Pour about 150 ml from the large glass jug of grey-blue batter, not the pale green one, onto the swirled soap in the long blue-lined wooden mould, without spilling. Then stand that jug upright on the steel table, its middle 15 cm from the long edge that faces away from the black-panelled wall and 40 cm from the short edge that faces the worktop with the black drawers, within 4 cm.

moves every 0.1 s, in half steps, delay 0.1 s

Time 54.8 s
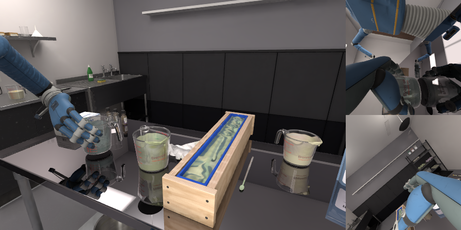C519 R577496318455526585586489549154t526483696i537667698m507668700r478668694e548399191 L413588432573567514470512595114t527497698i538360700m507354700r479350693e361484368

hold
L494494497
hold
hold
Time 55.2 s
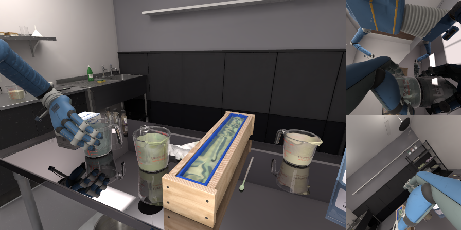C519 R577496318455526585586489549154t526483696i537667698m507668700r478668694e548399191 L413590432573567514470512595114t527497698i538360700m507354700r479350693e361486368

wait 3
L498492496
hold
L498492496
L498492496500500496500
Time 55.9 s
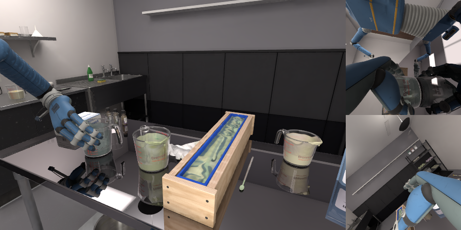C519 R577496318455526585586489549154t526483696i537667698m507668700r478668694e548399191 L413590432573567515470512595114t527497698i538360700m507354700r479350693e361486368

hold
hold
L494492495
L496496496500500500500t496482500i500510500m500506499r500503500
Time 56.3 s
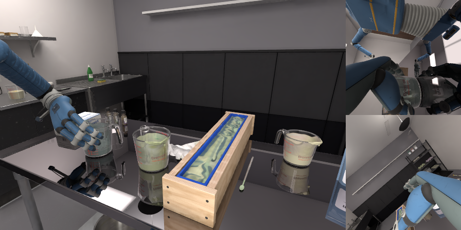C519 R577496318455526585586489549154t526483696i537667698m507668700r478668694e548399191 L414590432573566515470512595114t527497698i538360700m507354700r479350693e360487368

Lt498494500i500503500m500502500r500501500
Lt500501500i500499500m500499500r500499500
Lt500501500i500497500m500497500r500497500
Lt500502500i500496500m500496500r500496500
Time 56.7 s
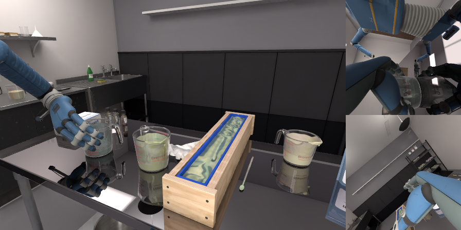C519 R577496318455526585586489549154t526483696i537667698m507668700r478668694e548399191 L414590432573567514470512595118t528500698i538359700m507353700r479349693e360488368

Lt500503500i500496500m500496500r500495500
Lt499512500i499489500m500489500r500489500
Lt500512500i499482501m500482500r500490500
Lt500512498i499483500r499491500
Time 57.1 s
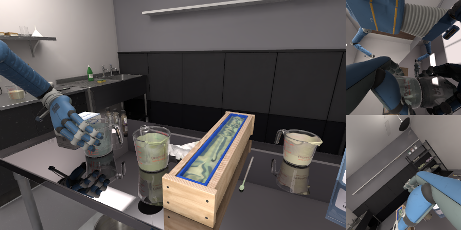C519 R577496318455526585586489549154t526483696i537667698m507668700r478668694e548399191 L414590432573566514470512595136t527509698i538350700m507344700r479340694e360488368

Lt500506498r499494500
Li500495498
hold
Lr500499500
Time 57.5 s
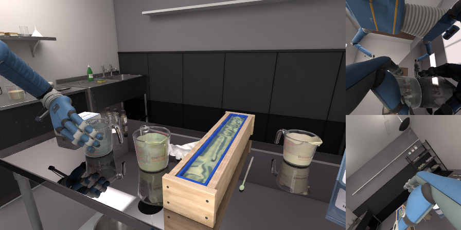C519 R577496318455526585586489549154t526483696i537667698m507668700r478668694e548399191 L413590432573566514470512595154t527517696i537337700m507332700r478332694e360488368

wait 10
L494492495
L492484495
L486466495
L481448492
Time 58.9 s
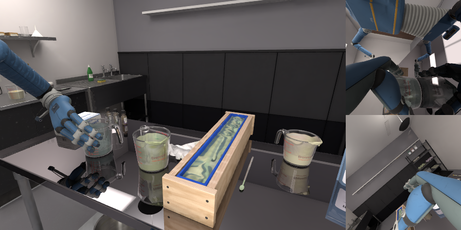C519 R577496318455526585586489549154t526483696i537667698m507668700r478668694e548399191 L413589432573566515470512595154t527518696i537339700m507332700r478331694e360487368

R496496498 L473430491
L473418491500496500500
L477404492498490502500
L483396490494482501500
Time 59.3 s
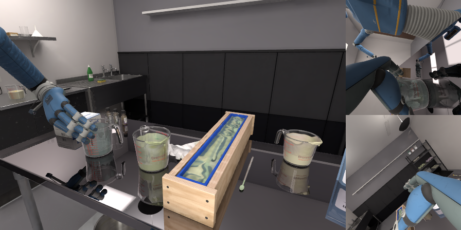C519 R577496318455526585586489549154t526483696i537667698m507668700r478668694e549399191 L409578431573566516469512594154t527518696i537339700m507332700r478331694e363473368

L491400491492476501500
L497414492490470499500
L505440492490464499500e508426485
L507462493488462499500
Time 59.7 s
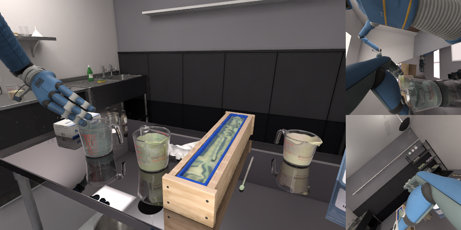C519 R577496318455526585586489549154t526483696i537667698m507668700r478668694e549399191 L407561431570567526454514588154t527518696i537339700m507332700r478331694e368451365

L511478491488460499500
L511482493490460499500i500494498
L511484493490458499500
L513484493490458499500
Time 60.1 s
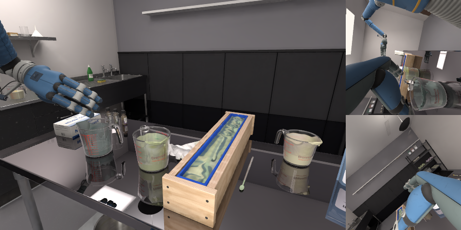C519 R577496318455526585586489549154t526483696i537667698m507668700r478668694e548399191 L409556430561568540432519571154t527518696i537338700m507332700r478331694e370438361

L513484491490458499500
L513482493492460499500
L513482493492460499500
L513484495492458499500
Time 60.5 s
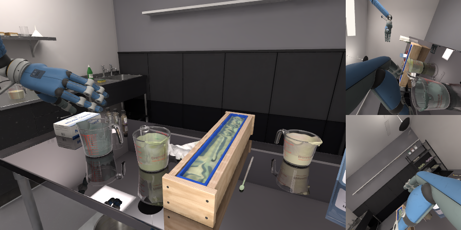C519 R577496318455526585586489549154t526483696i537667698m507668700r478668694e548399191 L411554430548571552415523547154t527518696i537336700m507332700r478331694e374427355

L513484493490458499500
L515484493492458499500
L515482495492460499500
L515484495492458499500
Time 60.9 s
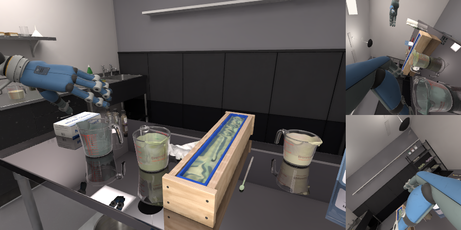C519 R577496318455526585586489549154t526483696i537667698m507668700r478668694e548399191 L413552430533573560405526520154t527518696i537336699m507332700r478331694e380419348

L515486495492458499500
L514486497492458499500
L514490497492462499500
L512494499494464499500e536488465
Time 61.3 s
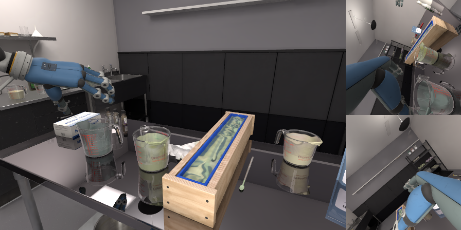C519 R577496318455526585586489549154t526483696i537667698m507668700r478668694e548399191 L415550430515577562404526491154t527518696i537336699m507332700r478331694e387412339

L512502497494464499500e520488476
L512504499496464500500e510488483
L512506497494466499500e509492487
L512504497494466499500e513498485
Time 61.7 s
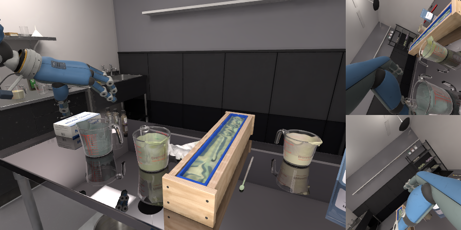C519 R577496318455526585586489549154t526483696i537667698m507668700r478668694e548399191 L417551430500580560409526467154t527518696i537336699m507332700r478331694e391408333

L514504499494466499500e519502486
L514506499494466499500e526508484
L514506501496468500500e534512481
L514504501496468500500e540516478
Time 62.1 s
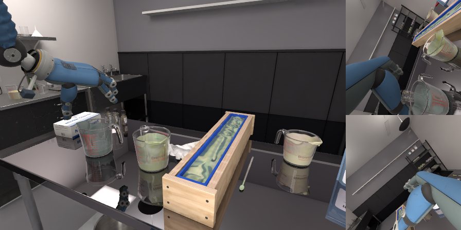C519 R577496318455526585586489549154t526483696i537667698m507668700r478668694e548399191 L419553430487582555420524445154t527518696i537336699m507332700r478331694e394407329

L512504503496466500500e547522474
L514504501494466499500e553526469
L512506501494466499500e562534464
L514504501496468500500e566538460
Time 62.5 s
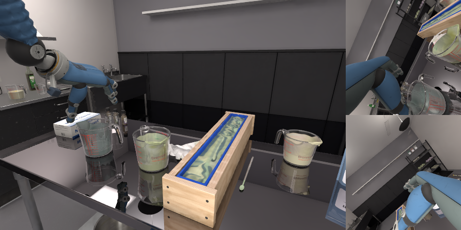C519 R577496318455526585586489549154t526483696i537667698m507668700r478668694e548399191 L421555430475585547434521427154t527518696i537336699m507332700r478331694e401408324

L512504503498470500500e557538469
L512502503498472500500e538532484
L510504505498472500500e522530498
L510504505498474500500e515528508
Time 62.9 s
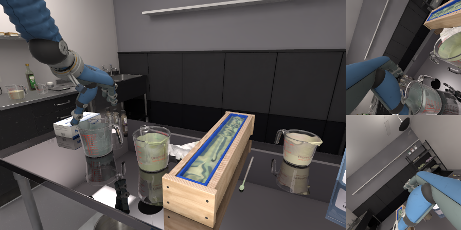C519 R577496318455526585586489549154t526483696i537667698m507668700r478668694e548398192 L423556430467587537451518414154t527518696i537336699m507332700r478331694e410413318

L510504503496474500500e511528513
L510504503496474500500e497524526
L508504501496476500500e482522542
L502504500498482500500e473516548
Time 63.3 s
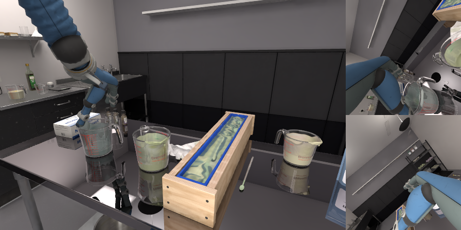C519 R577496318455526585586489549154t526483696i537667698m507668700r478668694e548398192 L425558430461588528468515406154t527518696i537336699m507332700r478331694e411415319

L498500500498490500500
Le483512530
hold
L498496498500500498500
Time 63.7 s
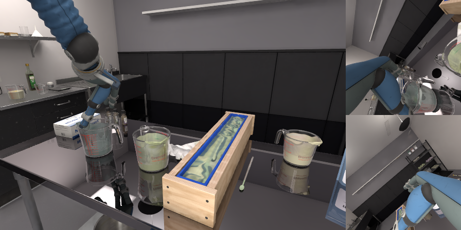C519 R577496318455526585586489549154t526483696i537667698m507668700r478668694e548398191 L425559430458588522477514404154t527518696i537336699m507332700r478331694e407416324

hold
L496498500
hold
hold
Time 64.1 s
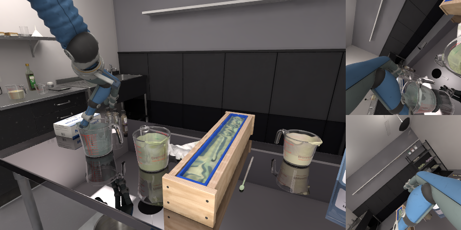C519 R577496318455526585586489549154t526483696i537667698m507668700r478668694e548399191 L425558430459588522477514404154t527518696i537336699m507332700r478331694e406416325

hold
hold
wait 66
L496502498e496516518
L496512498e489522529
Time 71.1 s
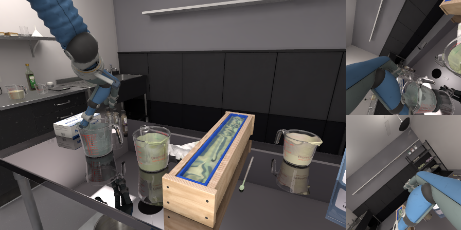C519 R577496318455526585586489549154t526483696i537667698m507668700r478668694e548399191 L425559430459588522477514404154t527518696i537336699m507332700r478331694e406416325

L496534500e477534550
L496554500e467550569
L494568501e460562581
L492574501e471568570
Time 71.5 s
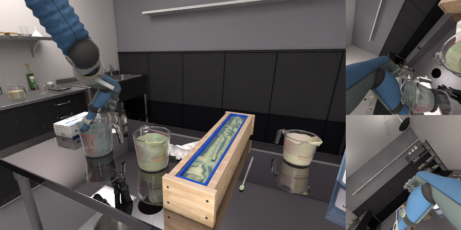C519 R577496318455526585586489549154t526483696i537667698m507668700r478668694e548399191 L425564430458588523477514404154t527518696i537335699m507332700r478331694e403419331

L490570503e489568549
L488564503e503564532
L486558503e508560525
L485554505e506558523
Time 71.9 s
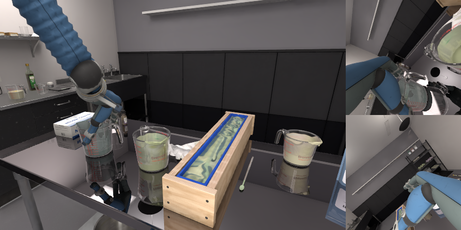C519 R577496318455527585586489549154t526483696i537667698m507668700r478668694e548399191 L424577431458588522477513404154t527518696i537335699m507332700r478331694e399429340

L485550505
L486544503
L488530503
L492516499
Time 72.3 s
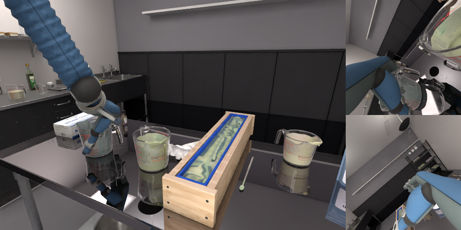C519 R577496318455526585586489549154t526483696i537667698m507668700r478668694e548399191 L422587432458588522477513404154t527518696i537335699m507332700r478331694e400437343

hold
L496500498i500497499
hold
Li500496499
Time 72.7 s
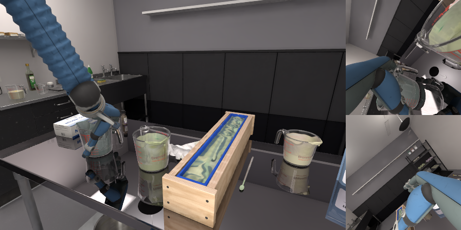C519 R577496318455526585586489549154t526483696i537667698m507668700r478668694e548399191 L421590432459588522477514404154t527518696i537335699m507332700r478331694e400439344

Li500499500
hold
hold
hold
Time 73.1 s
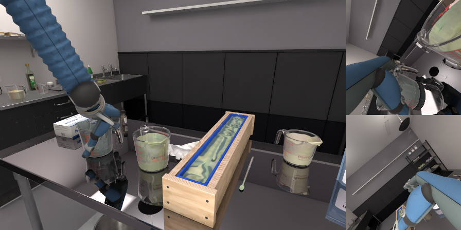C519 R577496318455526585586489549154t526483696i537667698m507668700r478668694e548399191 L421590432459588522477514404154t527518696i537333699m507332700r478331694e400439344

L496498500
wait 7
Lt500488502i500505501m500505500r500505500
hold
Lt500490501i500498499m500505500r500505500
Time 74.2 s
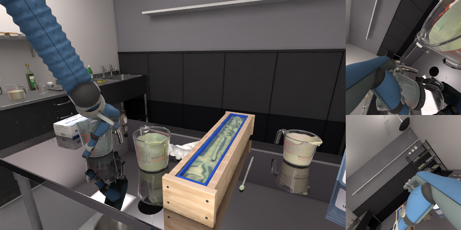C519 R577496318455526585586489549154t526483696i537667698m507668700r478668694e548399191 L421590432459588522477514404154t527515697i537337700m507333700r478333694e400439344

Lt500494500m500505500r500505500
Lt500495500m500505500r500505500
Lt499494500i500493498m500505500r500505500
Lt499493500m500505500r500505500
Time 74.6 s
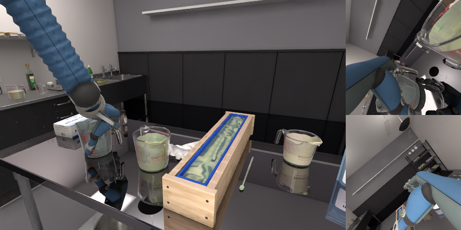C519 R577496318455526585586489549154t526483696i537667698m507668700r478668694e548399191 L421590432459588522477514404136t527503698i537341701m507340700r478340694e400439344

Lt500494500m500505500r500505500
Lt500494500m500505500r500505500
Lt500499500m500505500r500505500
Lm500505500r500500501
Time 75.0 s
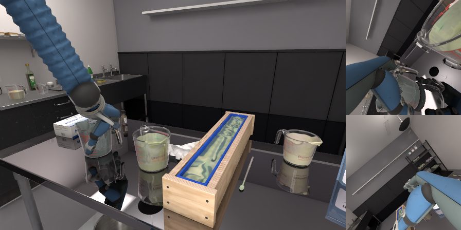C519 R577496318455526585586489549154t526483696i537667698m507668700r478668694e548399191 L421590432459588522477514404130t526496698i537335699m507347700r478346693e400439344

Lm500505500r500499500
Lm500505500
Lm500505500
Lt500494501i500503501m500501500r500501500
Lt501484501i500508502m500503500r500503501
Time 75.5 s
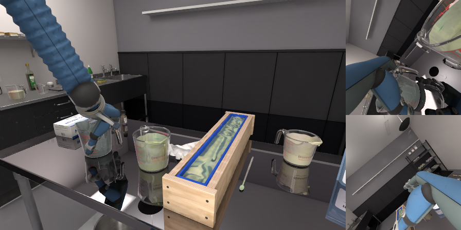C519 R577496318455526585586489549154t526483696i537667698m507668700r478668694e548399191 L421590433459588522477514404127t526497698i537335699m507353700r478346693e400439344

Lt501475501i500512504m500506500r500504501
Lt501475500i500510503m500507500
L496496500502500500500i500507502m500509500
hold
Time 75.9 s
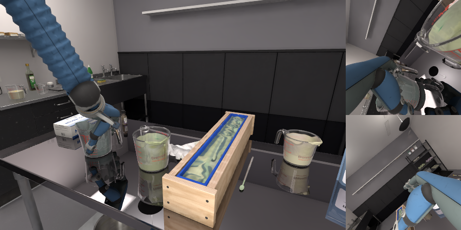C519 R577496318455526585586489549154t526483696i537667698m507668700r478668694e548399191 L421590432459588522477513404118t527493698i537347702m507351700r478346694e400439344

Li500502500m500510499r501505501
hold
Lt499477499
L496498498t499476499i499501500m500508500
hold
L496494498
